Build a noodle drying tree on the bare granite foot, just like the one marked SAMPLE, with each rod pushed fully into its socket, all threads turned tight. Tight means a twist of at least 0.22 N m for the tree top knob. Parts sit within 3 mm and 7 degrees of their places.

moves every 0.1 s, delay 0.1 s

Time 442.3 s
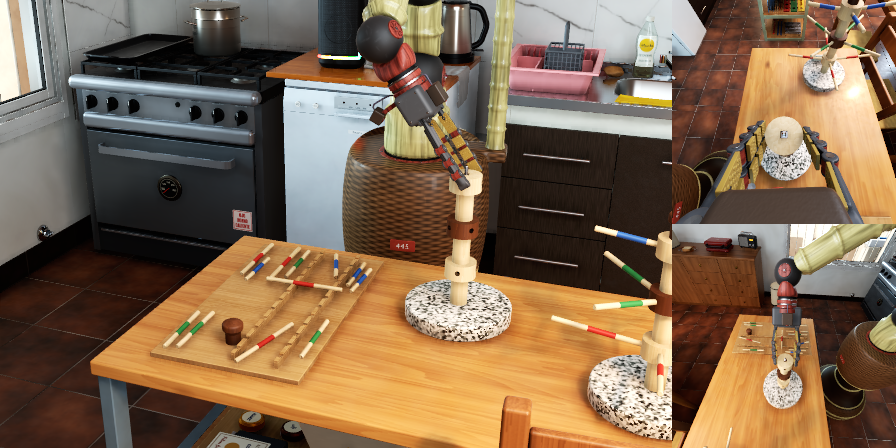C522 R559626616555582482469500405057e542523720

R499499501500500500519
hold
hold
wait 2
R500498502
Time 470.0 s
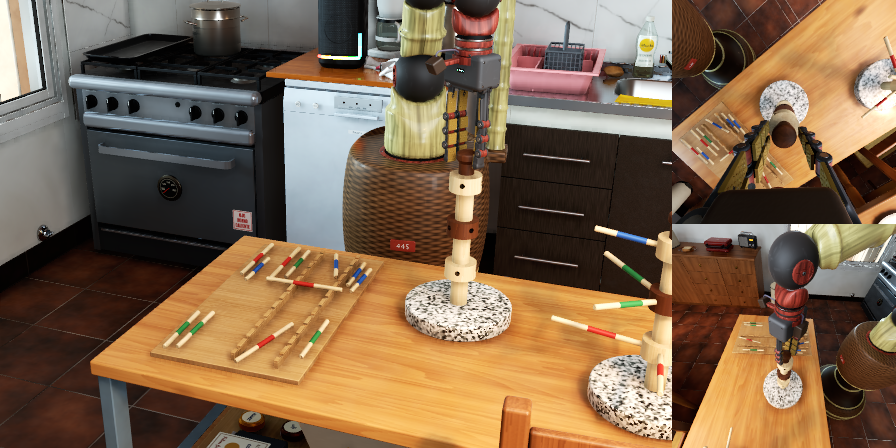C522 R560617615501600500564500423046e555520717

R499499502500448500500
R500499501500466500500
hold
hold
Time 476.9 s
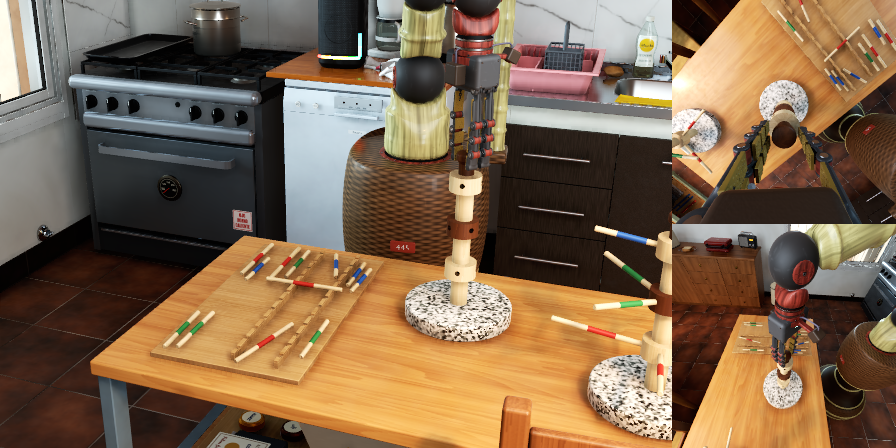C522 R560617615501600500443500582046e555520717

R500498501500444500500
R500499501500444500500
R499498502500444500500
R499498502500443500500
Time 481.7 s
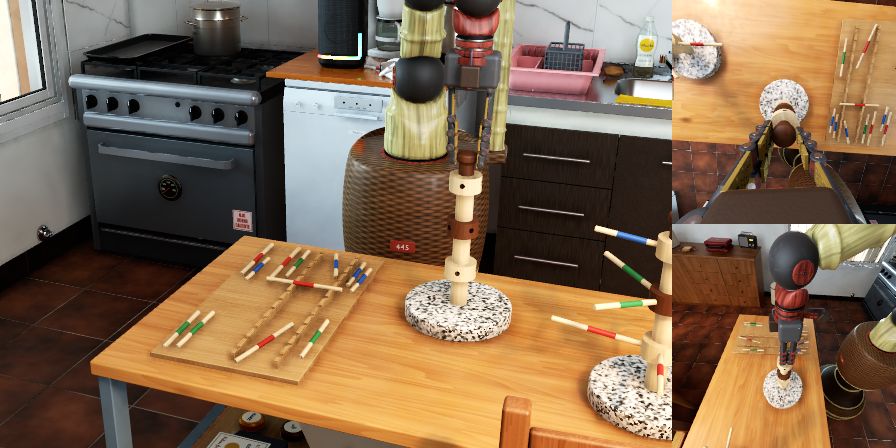C522 R560617615501600501406500535035e555520716

R499498500499557500500
R499498500499557500500
R499498500500557500500
R499498500500557500500
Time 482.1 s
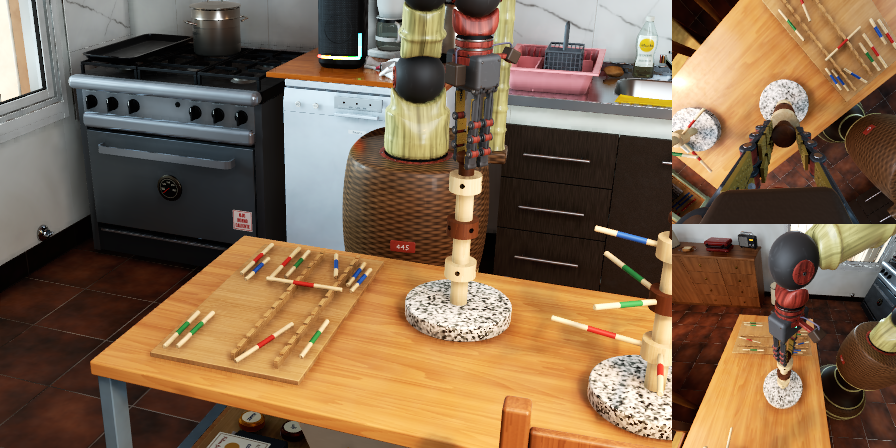C522 R560617615501600500451500587035e555520716

R499498500500557501500
R499498500500556501500
R499498501500556500500
R499498501500557500500
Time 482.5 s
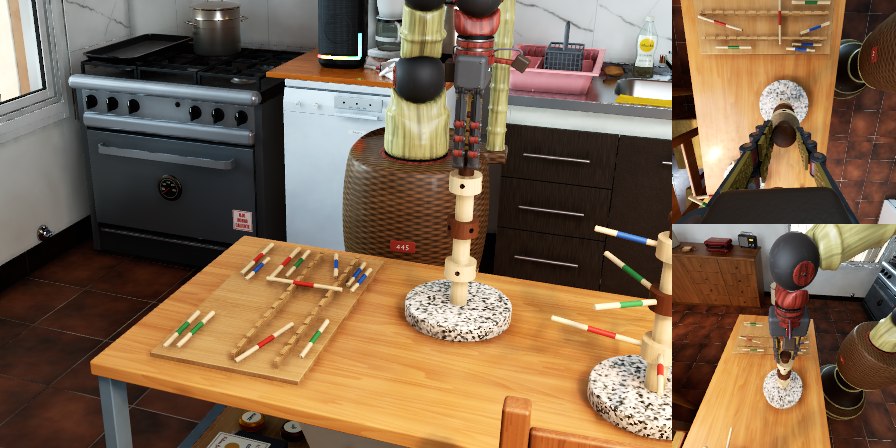C522 R560617615500600500538500592035e555520716

R499498501500557500500
R499498501500553500500
R499498501500534500500
hold
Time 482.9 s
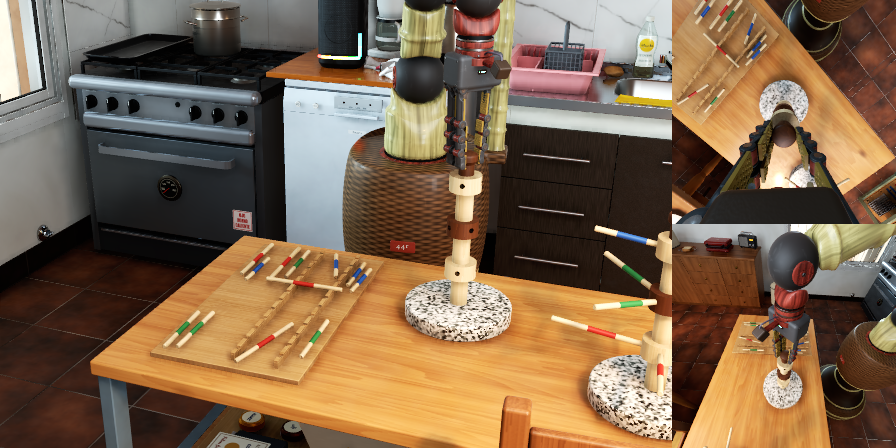C522 R560617615500600500592499539035e555520716

R499498501499502500500
hold
hold
R499498501500500500511
hold
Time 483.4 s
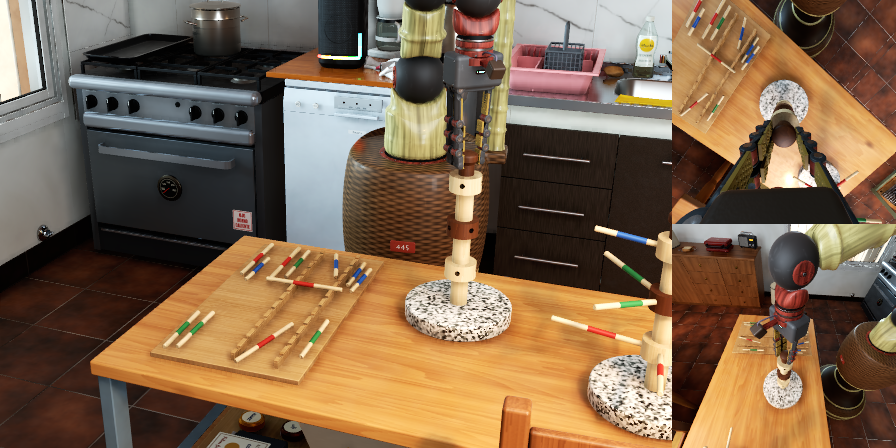C522 R560617615500600500594500535035e555520717

hold
hold
hold
hold
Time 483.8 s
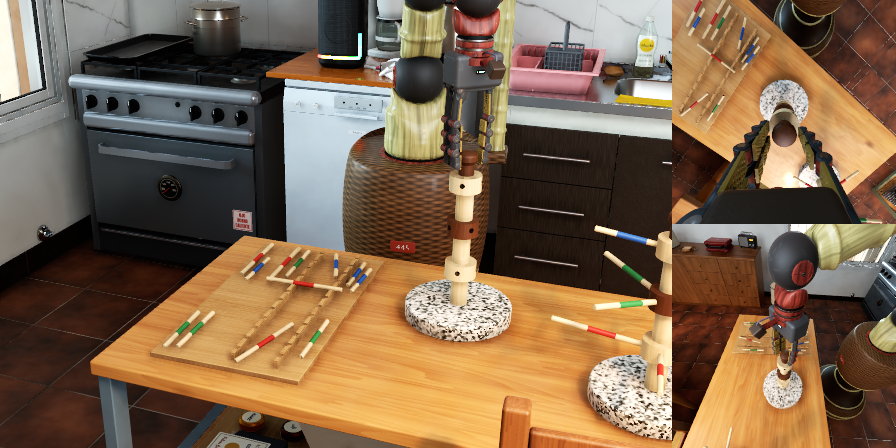C522 R560617615500600500594500535046e555520716

R500498502500496500500
R500498502500479500500
R499498502500460500500
R499498502500450500500
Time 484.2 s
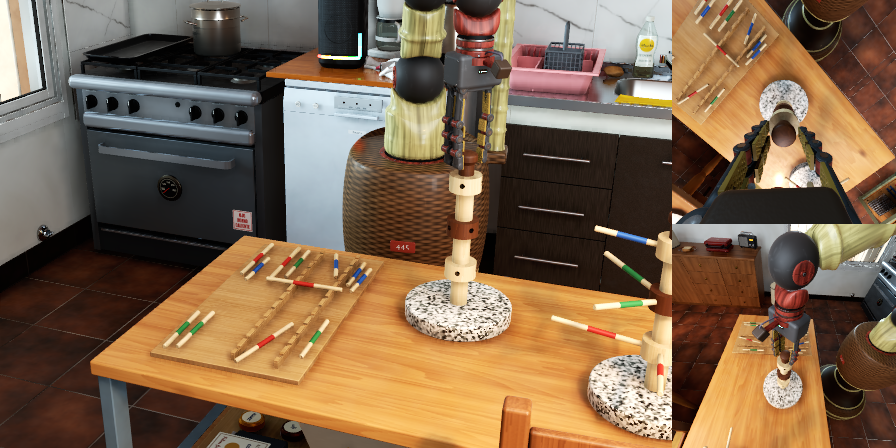C522 R560617615500600500585500553046e555520716

R499498501500448500500
R499498501500448500500
R499499501500447500500
R499499502500447499500
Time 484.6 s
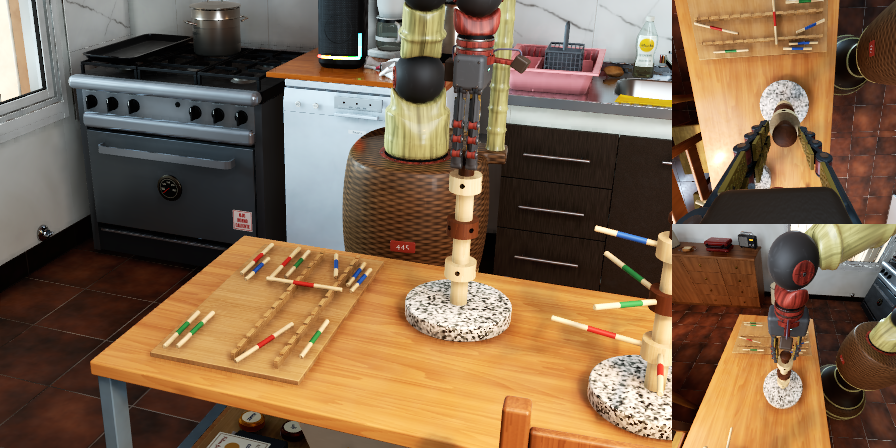C522 R560617615500600500526500596046e555520716

R499498502500448499500
R499498502500448500500
R499498501499448500500
R499498501500448500500
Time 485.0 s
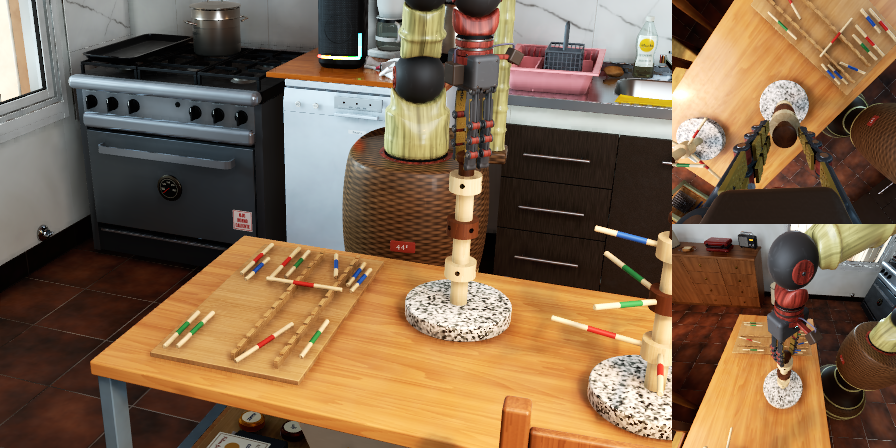C522 R560617615500600500453500588046e555520717

R499498501500448500500
R499499501500447500500
R499499502500447500500
R499498502500448500500
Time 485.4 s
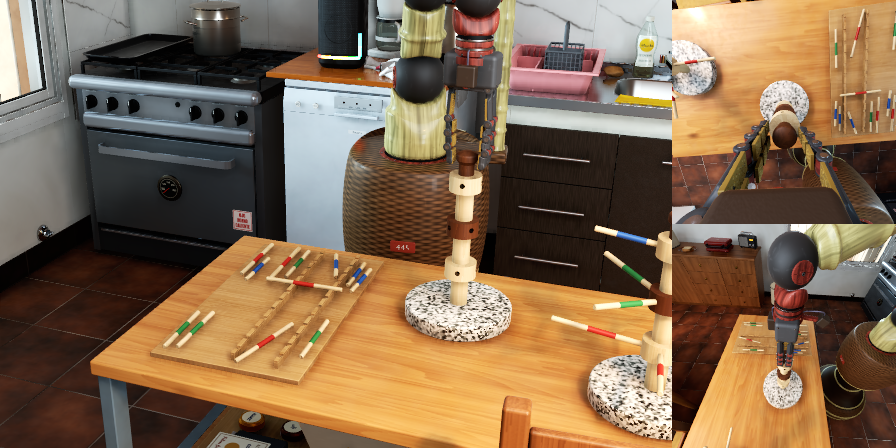C522 R560617615501600500405501532046e555520716

R500498502499448500500
R500498501499448500500
R499498502500447500500
R499498501500447500500
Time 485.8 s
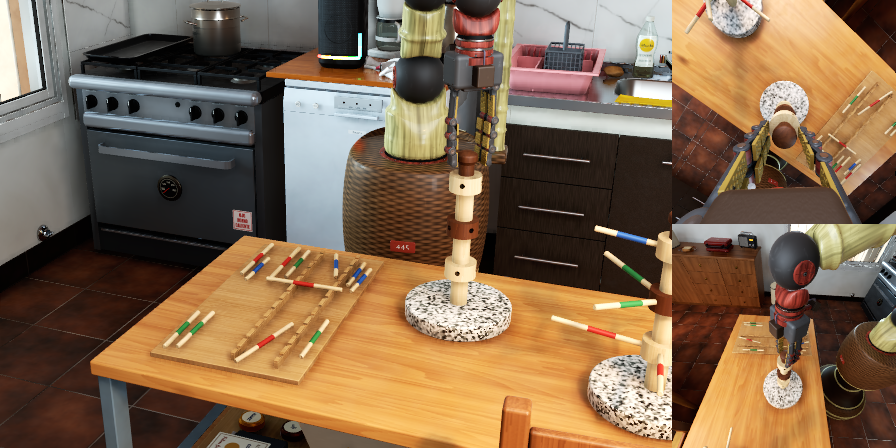C522 R560617615501600500409500458046e555520717

R499499501500448500500
R499499501500448500500
R499498502500451500500
R499498502499468500500
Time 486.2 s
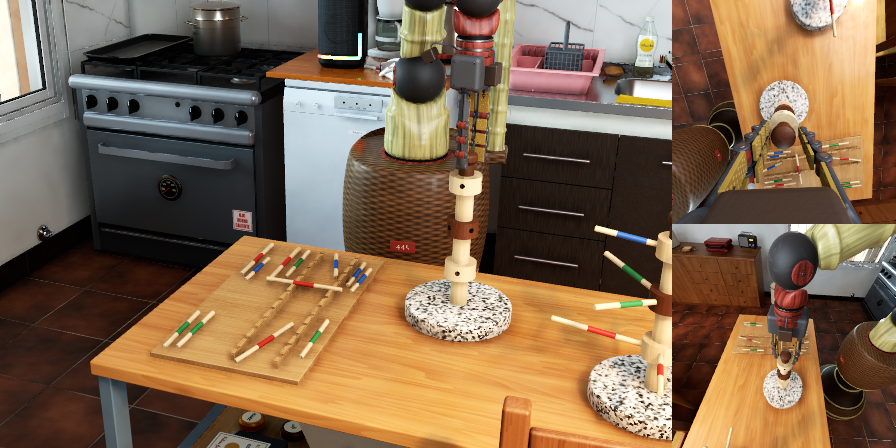C522 R560617615501600500454501411046e555520716

hold
hold
R499498501500501500460
R499498501500500500460
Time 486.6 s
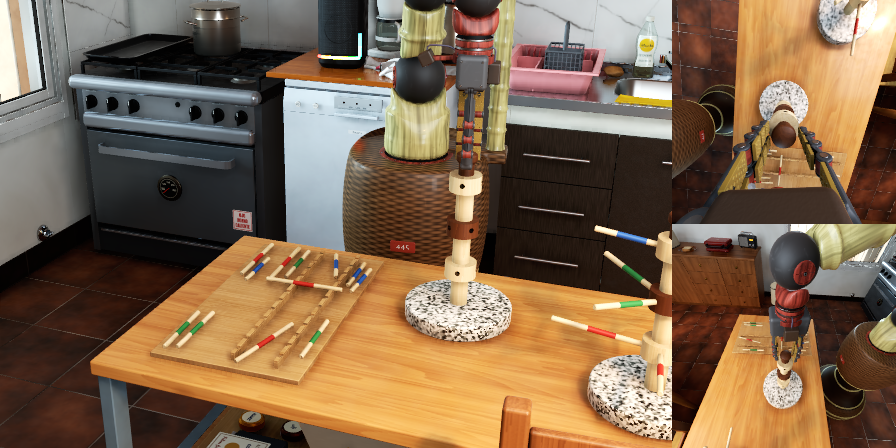C522 R560617615501600500481500402046e555520717

R499498501500500500460
hold
R500498501500500500460
hold
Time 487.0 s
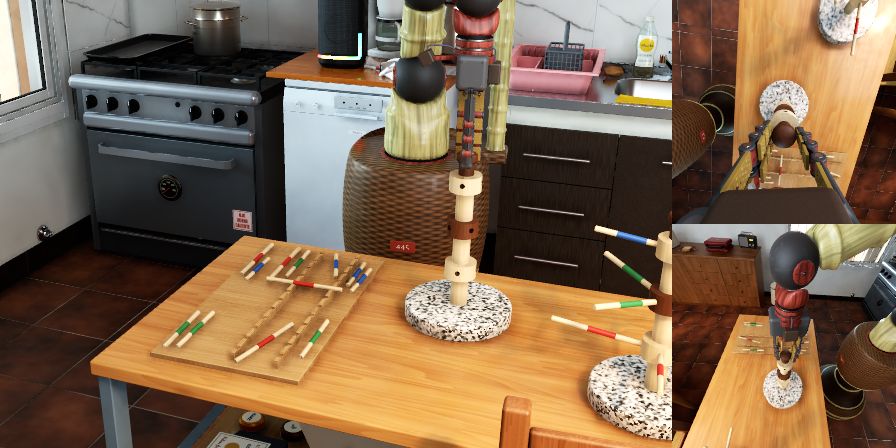C522 R560617615500600500481500402036e555520717

hold
hold
R499498501500504500500
R499498501500522500500
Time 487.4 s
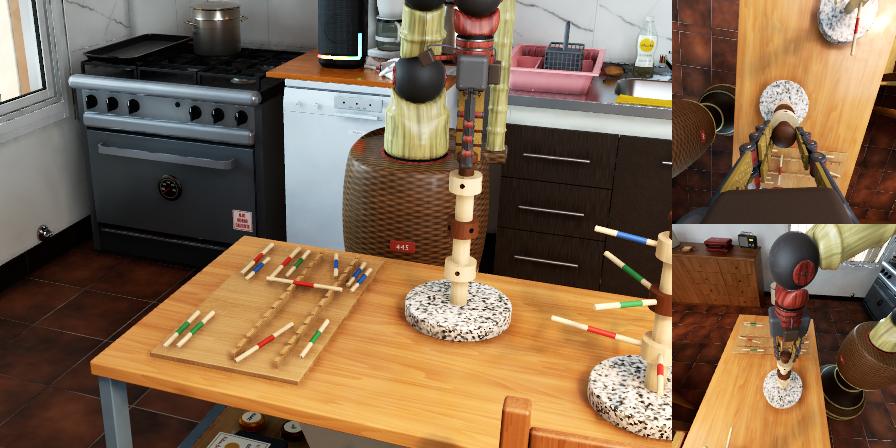C522 R560617615500600500480500402035e555520716

R499498501500542500500
R499498501500553500500
R499498501500555500500
R500498501500555500500
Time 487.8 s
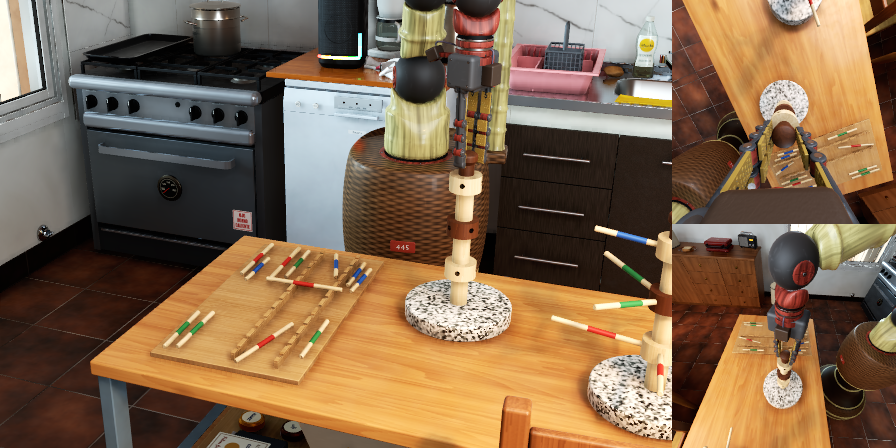C522 R560617615500600500429500429035e555520716

R500498501500554500500
R500498501499554500500
R500498501499555500500
R500498501499555500500
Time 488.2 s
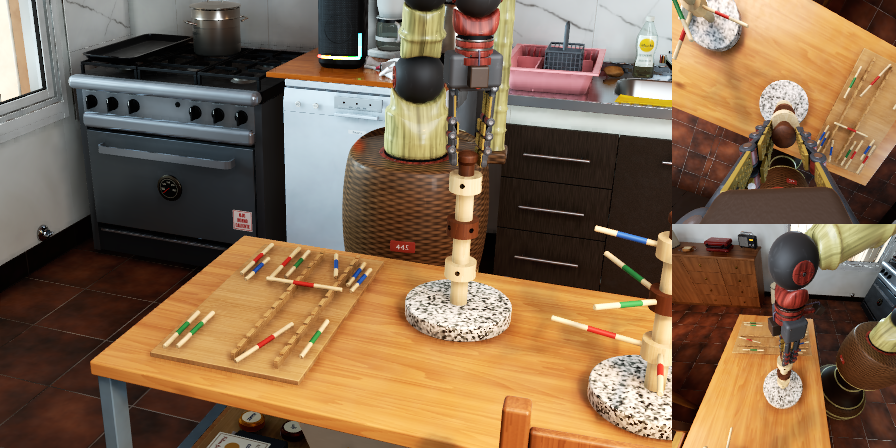C522 R560617615500600500400500490035e555520716

R500498501500555500500
R500498500500554500500
R500498500500554500500
R500498500500555500500
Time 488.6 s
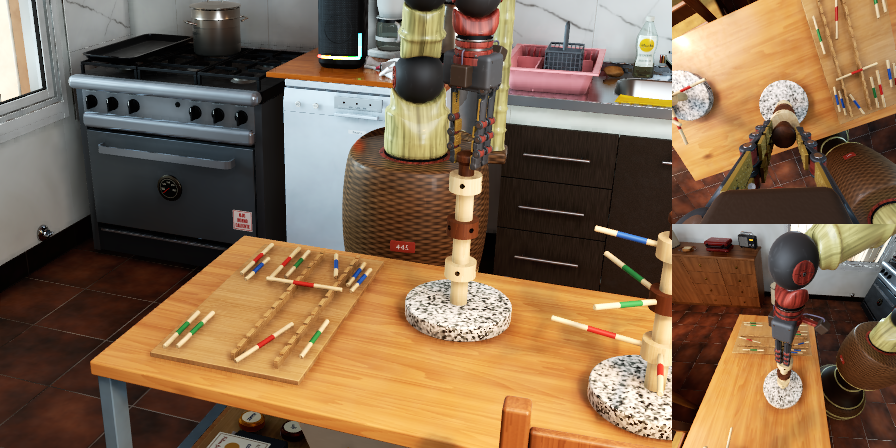C522 R560617615500600500429500571035e555520716

R500498500500555500500
R500498500500555500500
R500498500500555500500
R500498500500555500500
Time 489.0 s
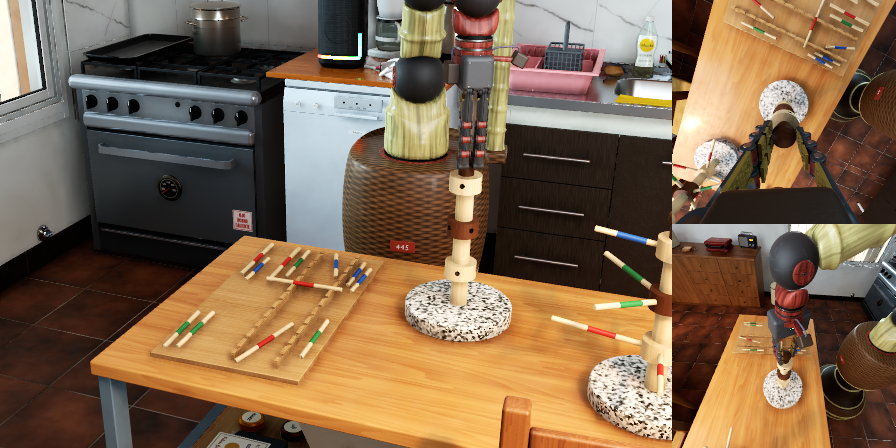C522 R560617615501600500500500600035e555520716

R500498500500551500500
R500498500500533500500
R500498500500514500500
hold
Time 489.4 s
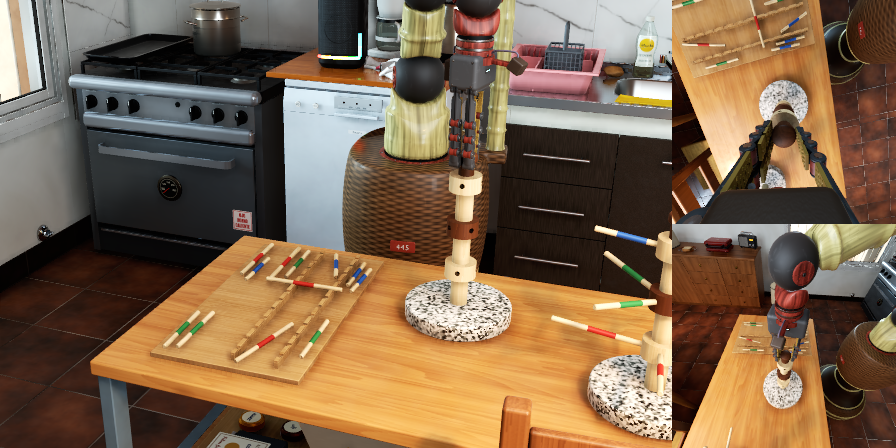C522 R560617615500600501554499584036e555520716

hold
R499498501499501499513
hold
hold
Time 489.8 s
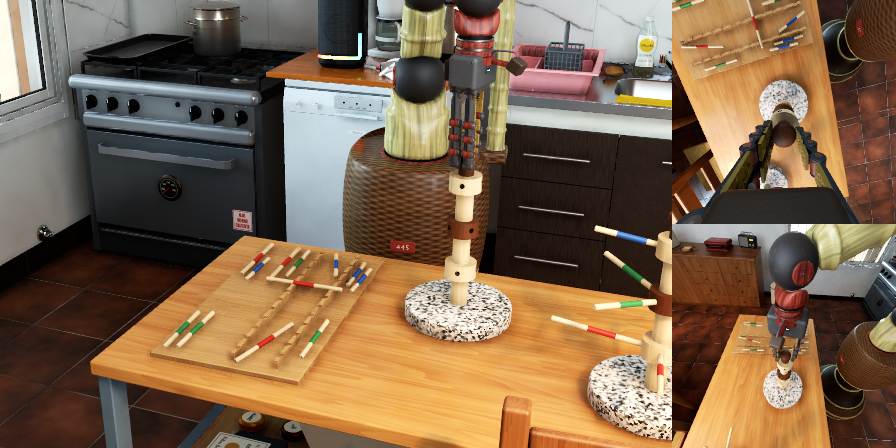C522 R560617615501600500555499583035e555520716

hold
hold
hold
hold
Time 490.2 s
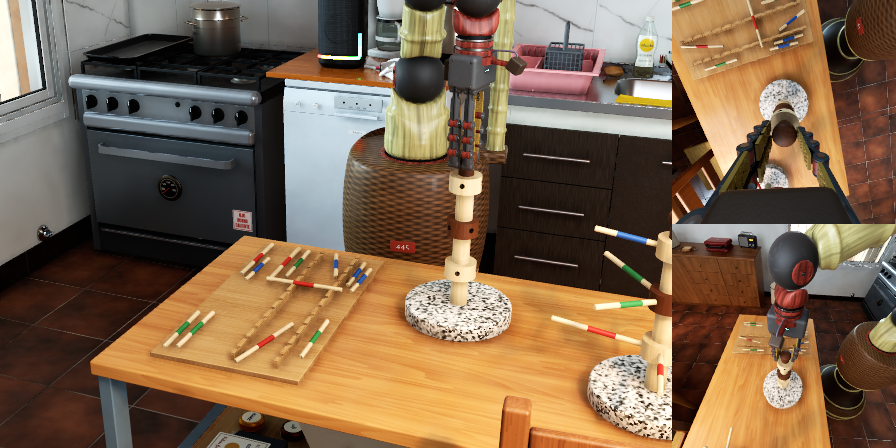C522 R560617615501600500556499583044e555520716

R499498502
R499497502
R499492502
R498485501
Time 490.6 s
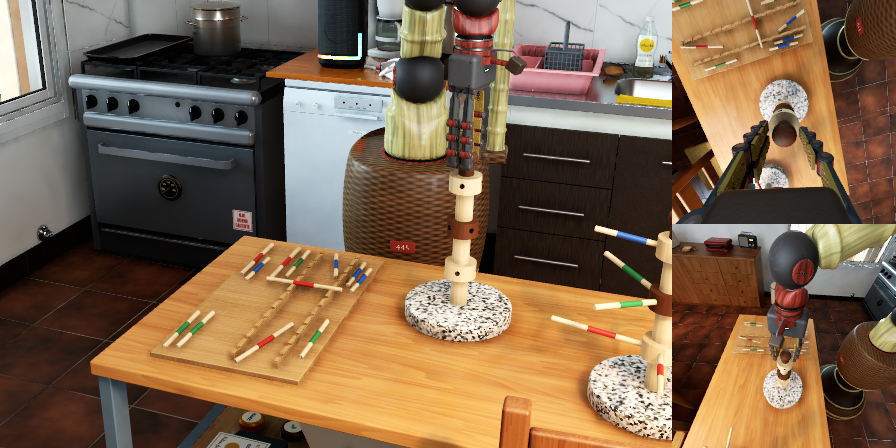C522 R560617615501600500556499583049e555520717

R492476499500497500500
R483473497500493500497
R469485493500488500500
R457503489500483500495
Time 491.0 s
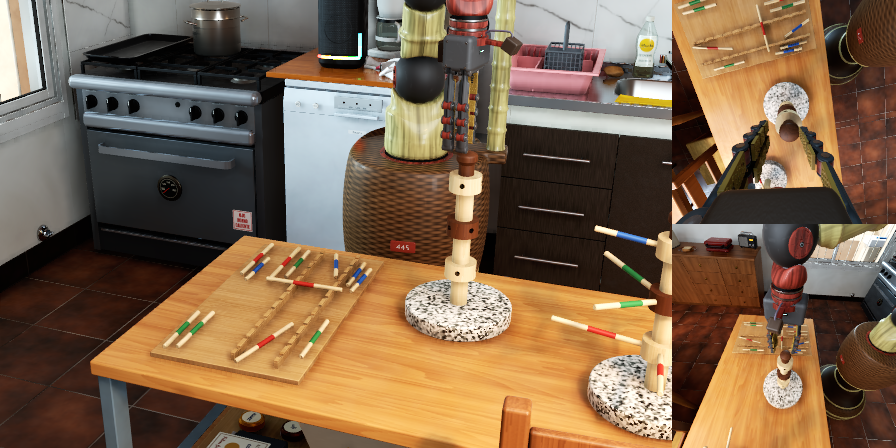C522 R556608614501600500550500587049e554519718

R451514487501481501500
R451516487500481501500
R453516488499481501496
R454517490499480501495
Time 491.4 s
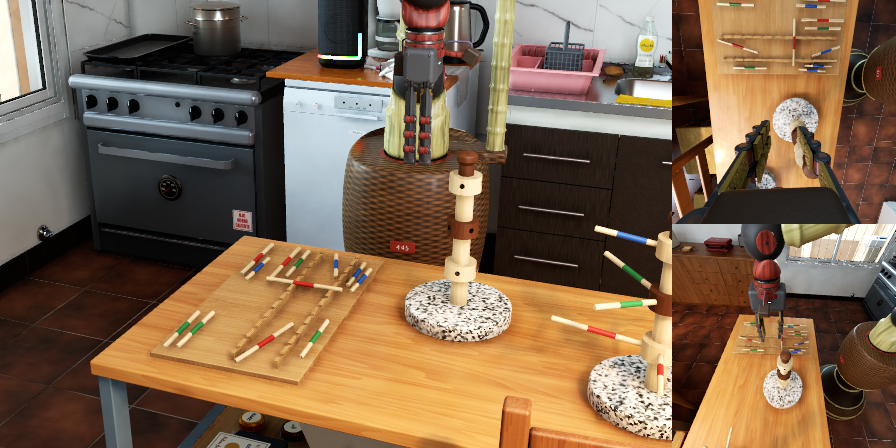C522 R538612608501600501529499596044e548522711

R456520490500480501500
R458524490500481501497
R460528490500481501500
R462531491499481501500
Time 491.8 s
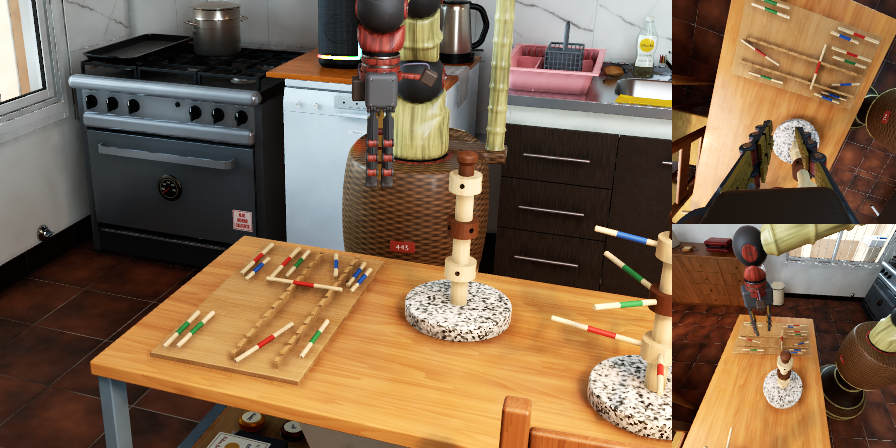C522 R518623603501600501497499600036e540528704

R465534491499480500500
R467536492499480500495
R468538493499481501500
R469539493499481501496
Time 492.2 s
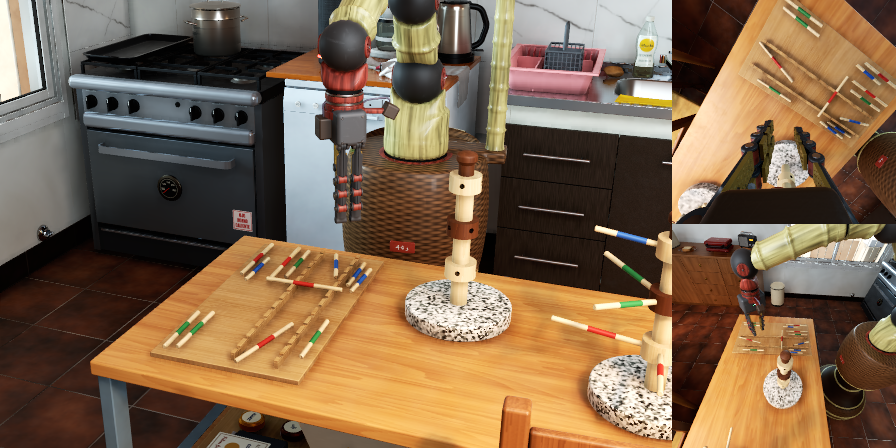C522 R504638599501600501469499595031e533536696

R470540493500481501500
R470541493500481501500
R470541493499480501500
R470541493499480500495
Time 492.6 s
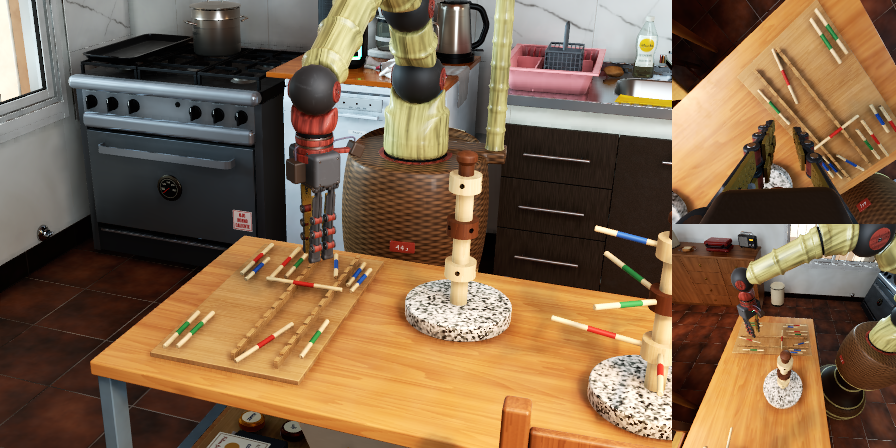C522 R493653596500600501447499585028e526546688

R470540493499481500500
R470540493499481501497
R475539494499484501500
R481536496499488501500
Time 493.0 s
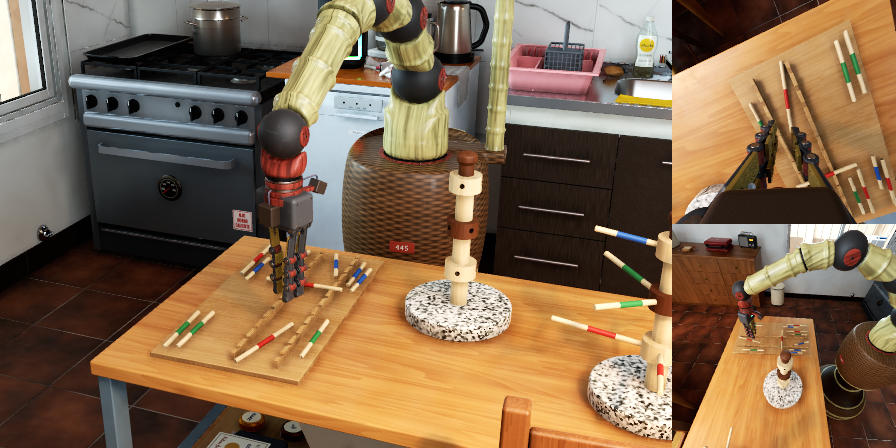C522 R480670593500600501426499567022e518558682

R490526498499493501500
R497515500
R501506501
R502503501
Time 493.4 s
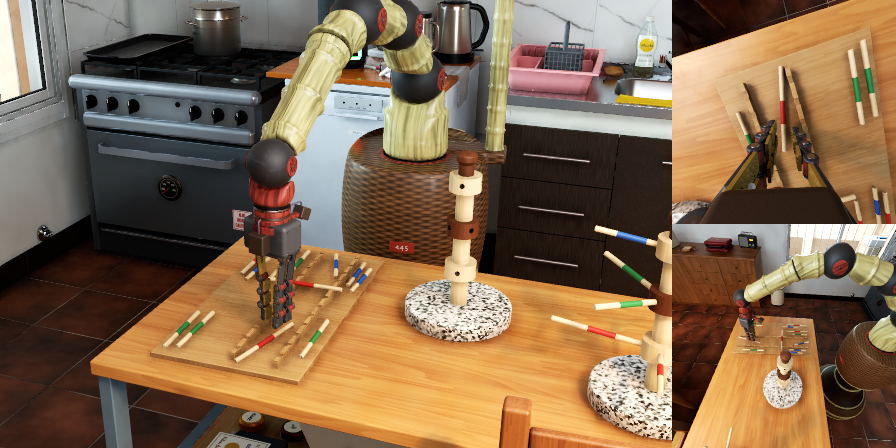C522 R474683592499600500418499558022e514566678

hold
hold
R500498501
hold
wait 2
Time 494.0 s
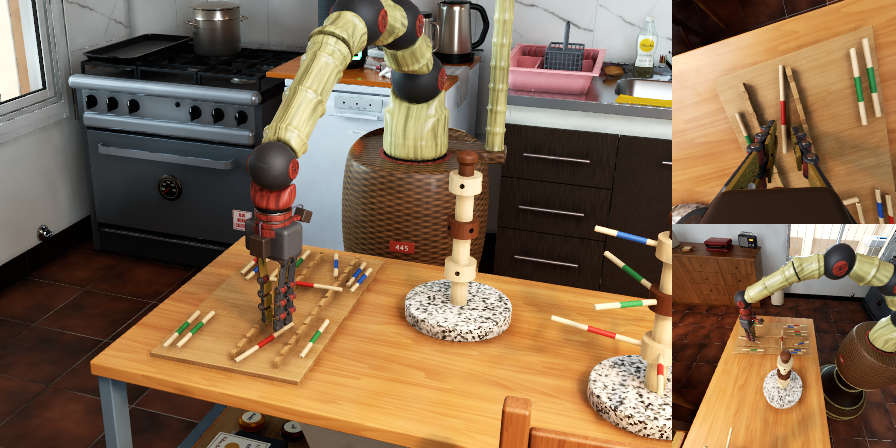C522 R475684592499600500418499558022e514567678

R501498501
R502498501
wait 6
R500502502500500499500
R500507503
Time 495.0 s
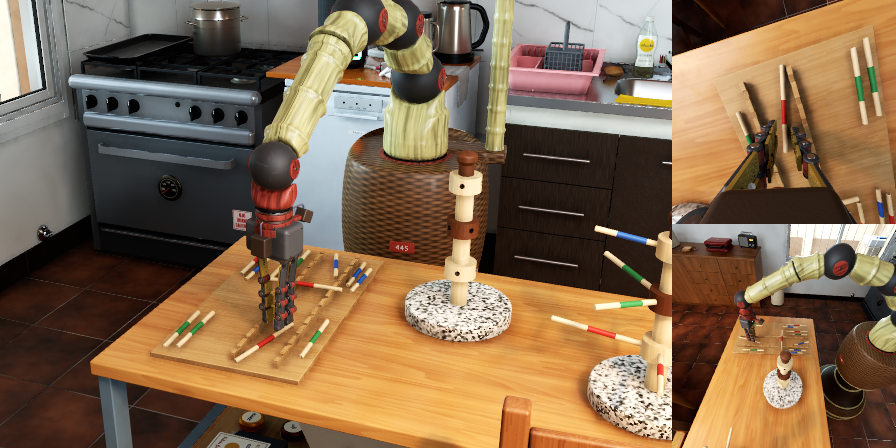C522 R475684592499600500418499558022e514567678

R500511503500500499500
R501512502
R500511502
R500509501
